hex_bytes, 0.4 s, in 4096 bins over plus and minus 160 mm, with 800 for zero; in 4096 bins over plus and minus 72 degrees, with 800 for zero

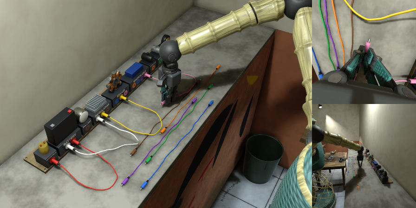R 56 998 1137, -1 100 0, -66 0 75, 10. Base. Camera 2053, 0 67 74, 100 0 0

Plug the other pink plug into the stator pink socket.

9C292162C7FC803B23FFF800800800
